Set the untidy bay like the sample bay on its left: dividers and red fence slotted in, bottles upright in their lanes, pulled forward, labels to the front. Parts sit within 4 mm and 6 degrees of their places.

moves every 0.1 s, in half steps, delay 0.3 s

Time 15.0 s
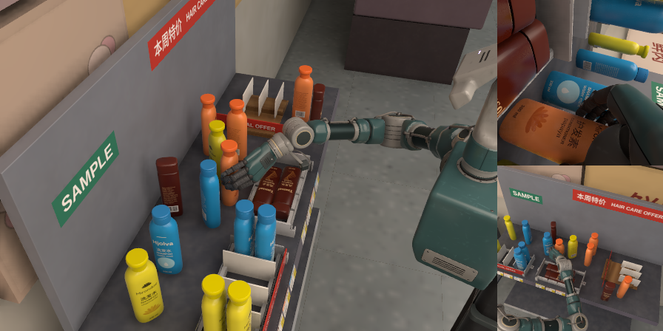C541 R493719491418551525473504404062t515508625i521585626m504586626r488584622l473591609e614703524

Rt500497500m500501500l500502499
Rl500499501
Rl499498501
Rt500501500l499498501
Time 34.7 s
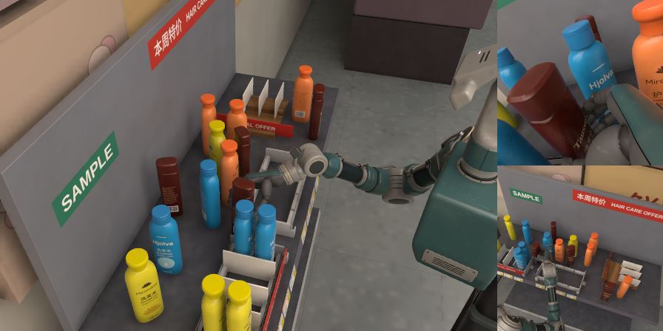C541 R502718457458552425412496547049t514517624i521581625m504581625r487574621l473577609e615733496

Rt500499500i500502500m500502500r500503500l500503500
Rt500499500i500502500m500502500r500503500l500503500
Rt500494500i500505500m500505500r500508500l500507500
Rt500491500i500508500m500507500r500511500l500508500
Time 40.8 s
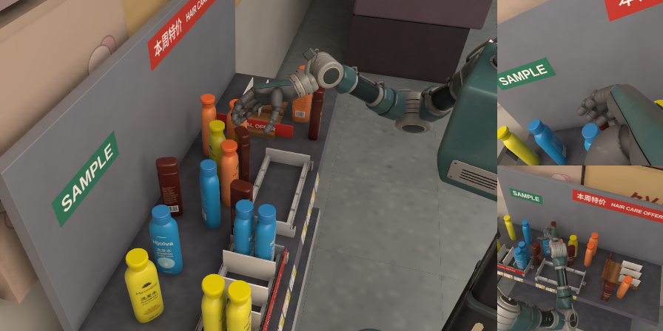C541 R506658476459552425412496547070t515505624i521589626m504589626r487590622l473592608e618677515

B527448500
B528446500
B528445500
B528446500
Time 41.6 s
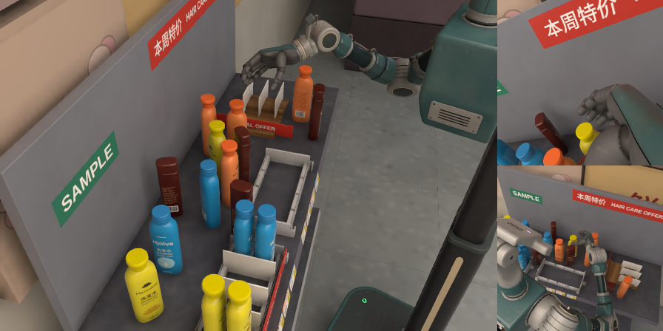C541 R512658524459552425412496547070t515505624i521589626m504589626r487590622l473592608e623677563

B519464499
B515471500
B511478500
B507485500
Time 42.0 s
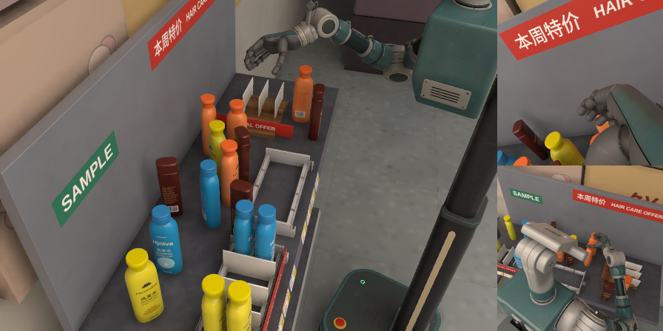C541 R514658544459552425412496546070t515505624i521589626m504589626r487590622l473592608e625677583

B504492500
hold
hold
hold
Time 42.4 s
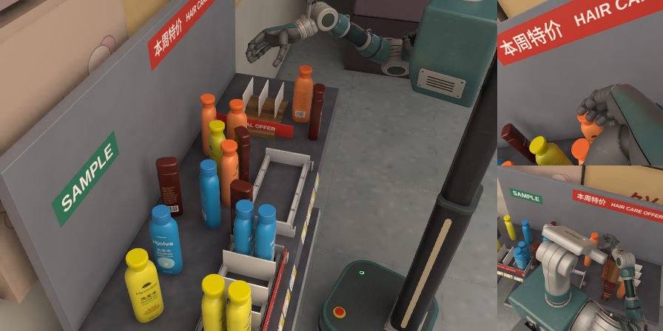C541 R515658552459552425412496546070t515505624i521589626m504589626r487590622l473592608e626677591

R502500499
hold
hold
hold
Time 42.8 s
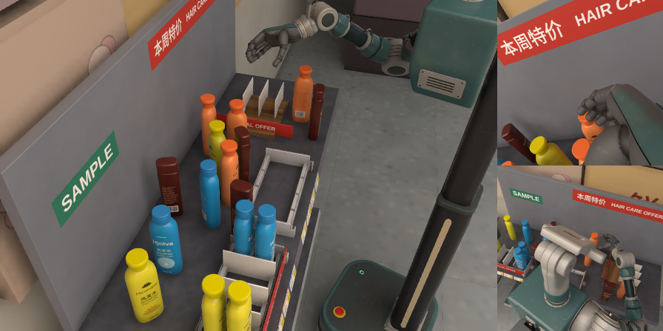C541 R515658551459552425412496546070t515505624i521589626m504589626r487590622l473592608e626677591

hold
R498510501509490504500t500501500m500499500r500499500l500497501
R495522508519476508500t500507500i500494500m500493500r500494500l500492501
R491536517526464512500t500512500i500489500m500488500r500489500l500487501
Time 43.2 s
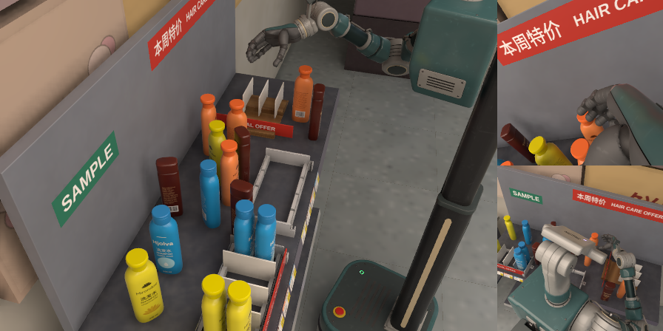C541 R515658552459552425412496546070t515505624i521589626m504589626r487590622l473592608e626677591

R492544521532456514500t500512500i500489500m500488500r500488500l500488500
R490550522535452516500t500511500i500489500m500488500r500488500l500490500
R492550521539448518500t500510500i500488500m500488500r500488500l500491500e471476513
R492552519541446517500t500509500i500494500m500494500r500494500l500496500
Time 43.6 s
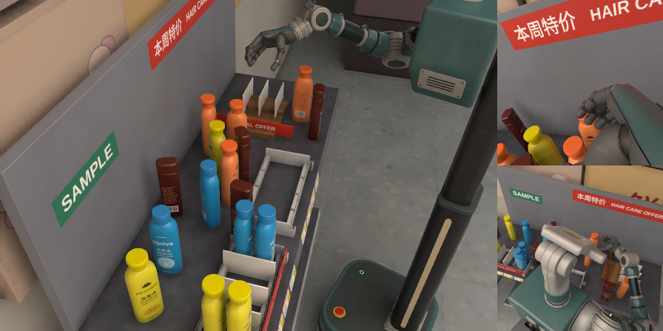C541 R514666555472562427404484523050t515514625i521580626m504579626r487580622l473579610e626672597

R491550517541446517500t500503500i500494500m500495500r500495500l500496500
R492552519539448518500t500503500
R492552519539448518500t500505499i500494499m500497499
R494552520541448517500t500502500i500499500m500500499
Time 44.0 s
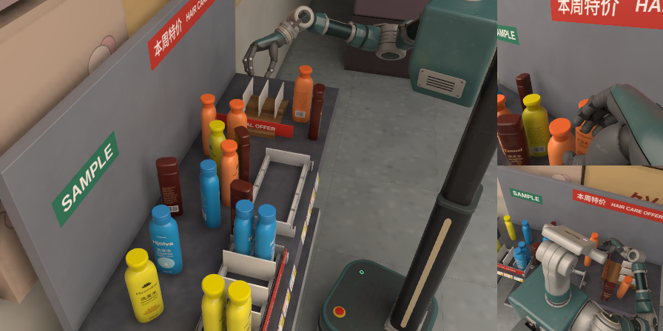C541 R512677561488578439406471481030t515524625i521570626m504569626r487570622l473572610e619667599

R494552518540448516500
R494552518538448517500
R494552518539446518500
R495552519539446518500
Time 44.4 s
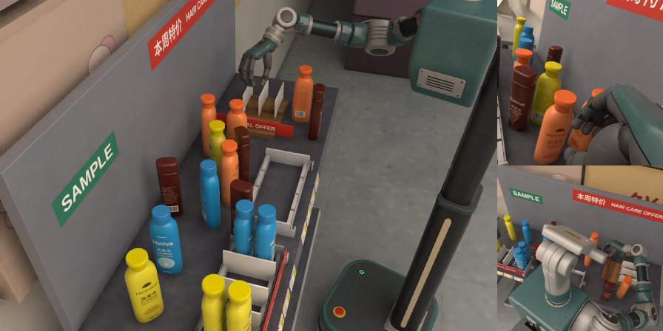C541 R511689566496592460425471441025t515527624i521567626m504567625r487568622l473570610e609663598

R495552519541448517500
R497552518538450517500
R499552517535454516500
R498560513528464511500
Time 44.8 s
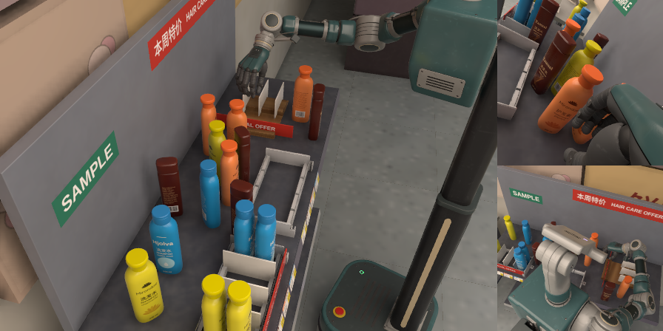C541 R509701572494599485456484412026t515526625i521567626m504568625r487568622l473570610e599658595

R500568507519476508500
R501562502509488504500
R502548499504496502500
R502526496
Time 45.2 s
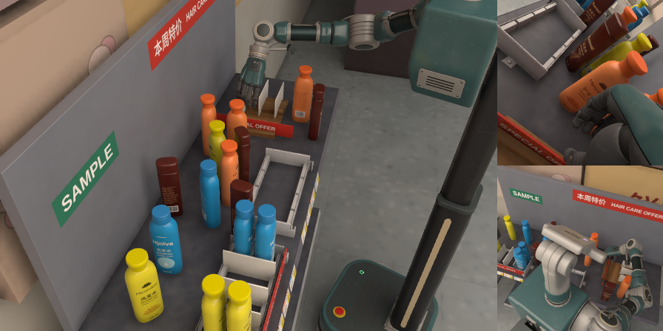C541 R508713576487599502482500402026t515526625i521567626m504568625r487568622l473570610e594657591

R502508496
hold
hold
R498520501
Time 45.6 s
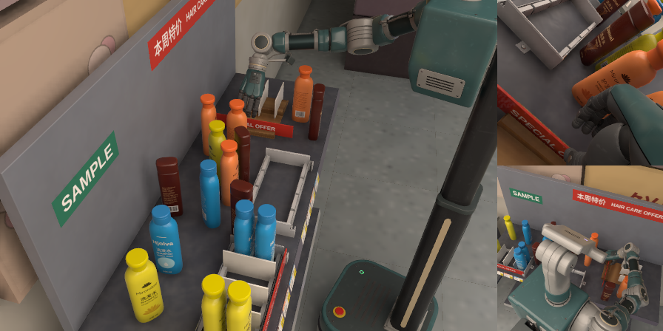C541 R508720576486599503484501401026t515526625i521567626m504568625r487568622l473570610e594659589

R497542502498502501500
R497548499
R499538498t500503500i500496500m500498501r500496500l500497500
R501524497t500505500i500494500m500496501r500494500l500495500
R502512496t500505500i500494500m500495500r500494500l500495500
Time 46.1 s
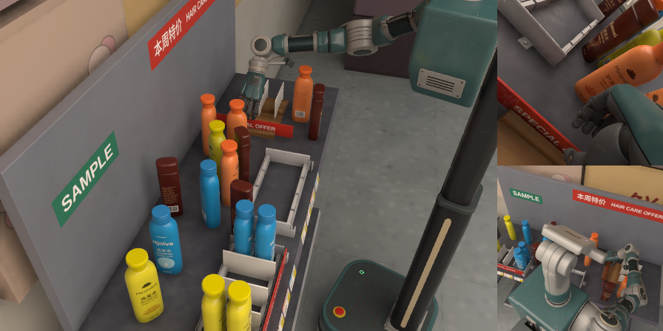C541 R507726577486599502483500401026t515526625i521567626m504568625r487568622l473570610e592660586

Rt500505500m500494500l500495500
Rt500505499i500496499m500498499
R501498497t500502500i500499500m500498500
hold
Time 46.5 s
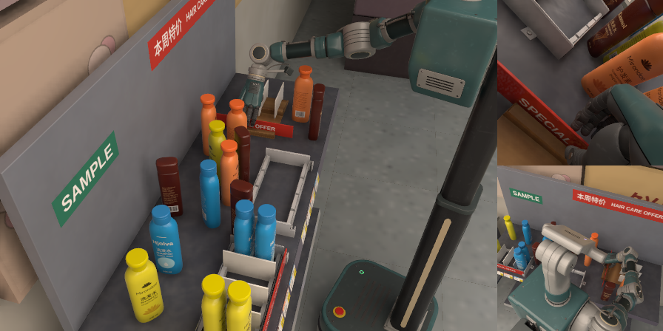C541 R507731577485599502483500402017t515531625i521562626m504564625r487562622l473565610e590660584

hold
Rt500502500i500497500m500497500r500496500l500496500
Rt500505500i500494500m500495500r500494500l500494500
Rt500505500i500494500m500495500r500494500l500494500
Rt500505500i500493500m500495500r501494499l500494500
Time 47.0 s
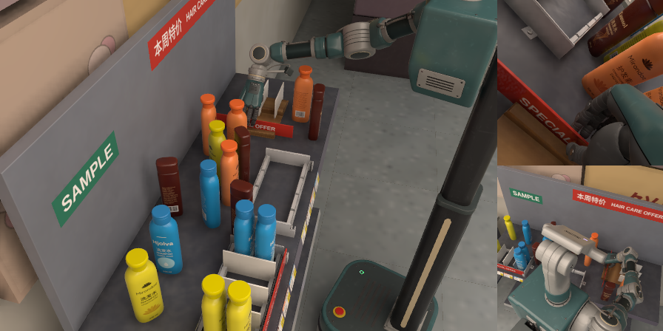C541 R507731577485599503483500402012t515533625i521560626m504561625r487561622l473562610e590660584

Rt500505500m500494500r501495499
Rt500502500i500496499m500499500r500495500l500495499
Rt501508497i500494497m501499499r500495500
Rt501515494i499492496m501499498l500497500
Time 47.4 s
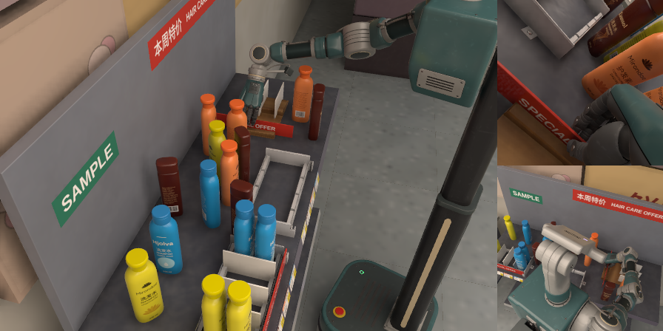C541 R507730577485599502483500402002t515538625i521555627m504555626r487554622l473555610e590660584

R502498499t502520492i499491496m501497498
R502480499i499492496r500498499
R501460497t502521492i500490496m500496499l500498500
R503446493501504502500m500497499
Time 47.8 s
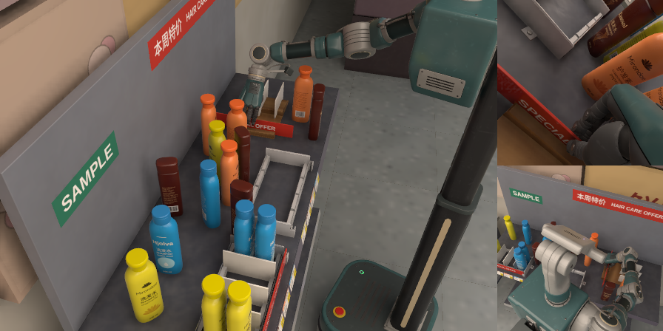C541 R507730577485599502483500402000t515537625i521552626m504553624r487549622l473551609e590660584

R508444486501510502500t502520492e530498534
R520454467501526502500
R532466445501542502500
R547474427503556501500
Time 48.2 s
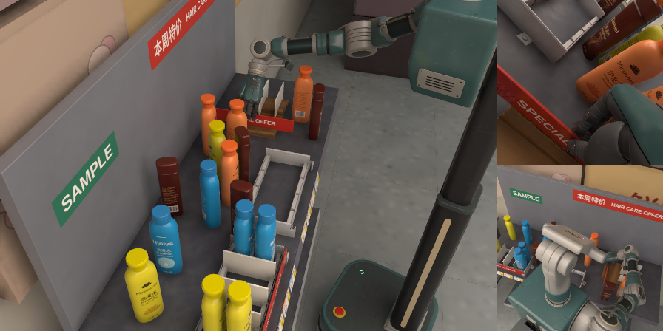C541 R507722577485599503481500402000t515538625i521551626m504551624r487550622l472549610e595660590

R553470414503566501500
R555468406501570502500
R555468406500570504500
R553470410500568504500i499492496r501497498
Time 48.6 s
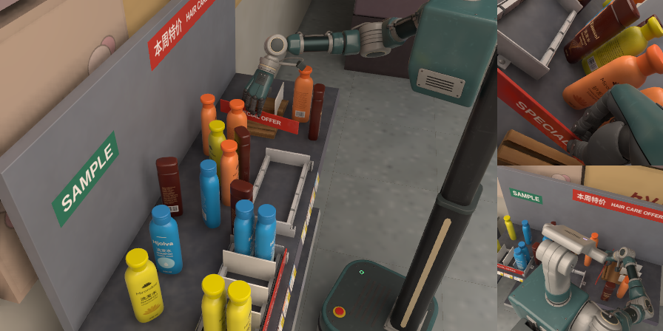C541 R515716566487599510451502413000t515537625i522551626m505551624r487550622l473549609e612667596

R548472417501564502500
R537476433501552502500
R528482453501538502500
R515490475500520500500
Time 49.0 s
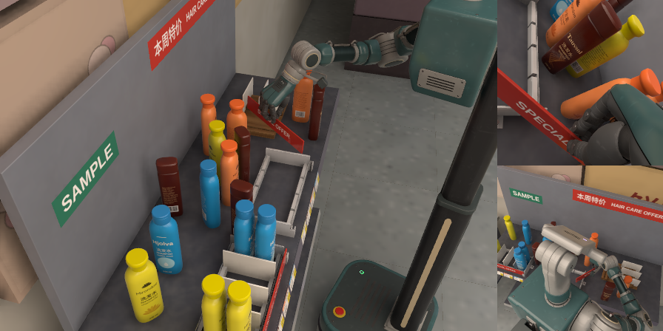C541 R527710547491598515416501446000t515537625i522551626m505551624r487550622l473549609e621676590

hold
hold
hold
B499501500
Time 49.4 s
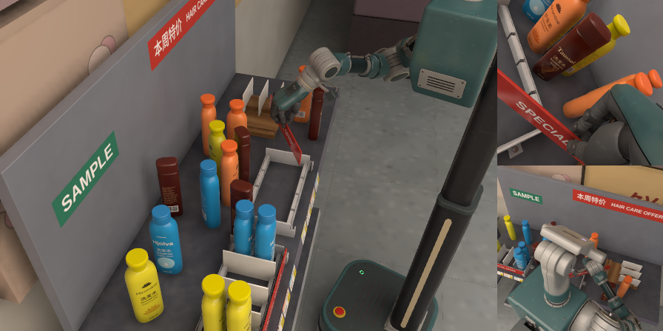C541 R532707539495598517406501466000t515537625i522551626m505551624r487550621l473549609e622681584

B495508500
B486521500
B478535500
B472543500
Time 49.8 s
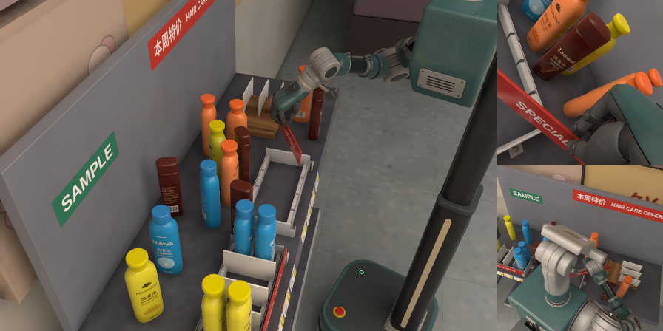C541 R532707539495598517406501466000t515537625i522551626m505551624r487550621l473549609e622681583

B471544500
B475537500
B484525500
hold
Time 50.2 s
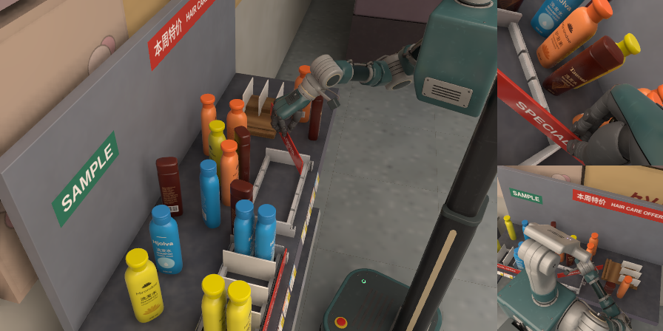C541 R532706521495598517406501466000t515537625i522551626m505551624r487550621l473549609e621681564

hold
hold
hold
hold
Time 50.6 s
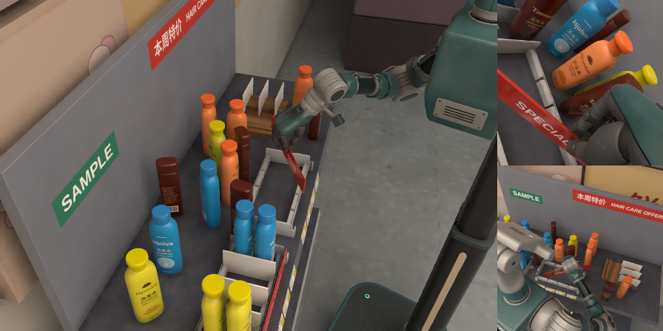C541 R532706510495598518406501466000t515537625i522551626m505551624r487550621l473549609e622680556

hold
hold
Rr501498499
hold
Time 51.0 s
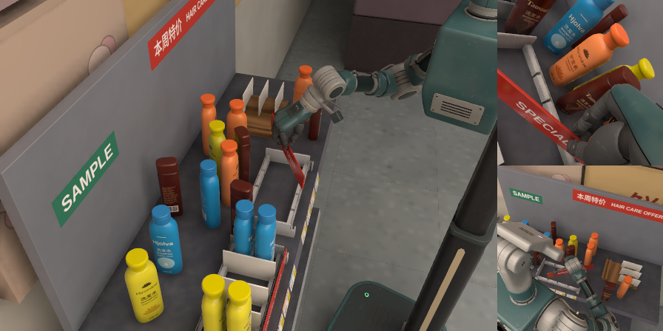C541 R532707512495598517406501466000t515537625i522551626m505551624r487550621l473549609e621681557

hold
R503500493500502500500
R513504478500514500500
R526510458501530502500
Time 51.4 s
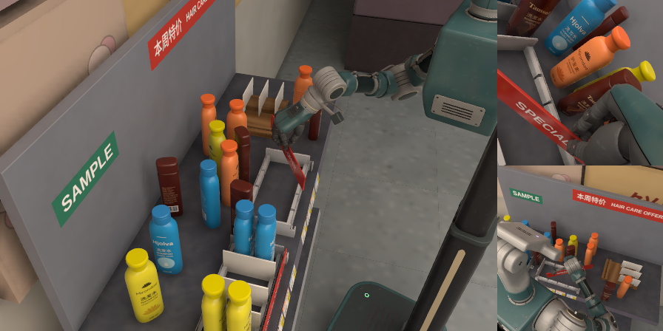C541 R532707512495598517406501466000t515537625i522551626m505551624r488550622l473549609e622680557

R541516436501548502500
R549520422502558503500
R544530427502556503500
R536540443501544502500
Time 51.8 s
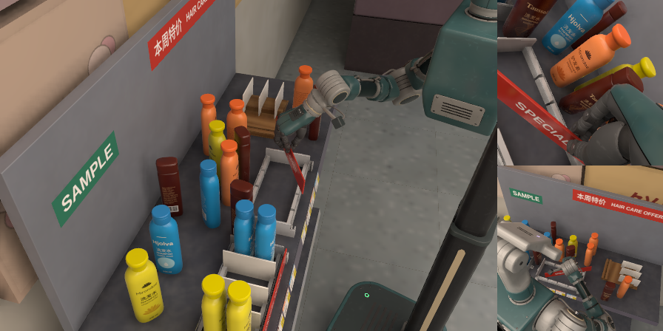C541 R536708507497598517402501480000t515537625i522551626m505551624r488550622l473549609e623686548

R521548469502526499500
R509546488
R502530499
R502512499
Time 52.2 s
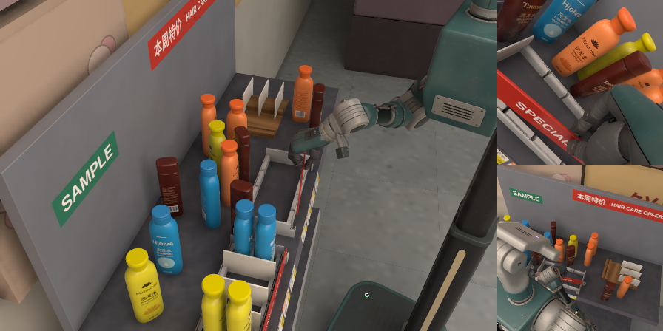C541 R544715494502598518401500515000t515537625i522551626m505551624r488550622l473549609e628693532

hold
hold
R503502493499504498500
R502506492497506495500
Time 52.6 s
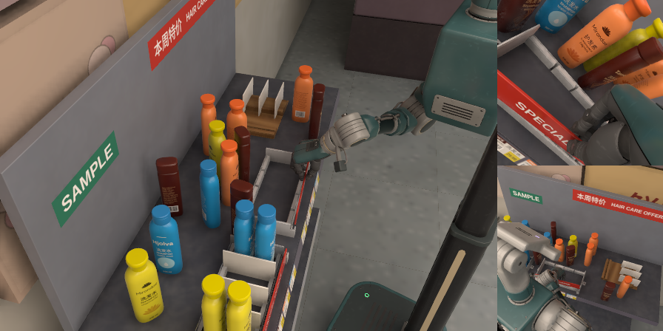C541 R545720494503598518401500517000t515537625i522551626m505551624r488550622l473549609e629693531

R501506490t502521492r500499499
R499506494
R501508497
R500508500500502500500
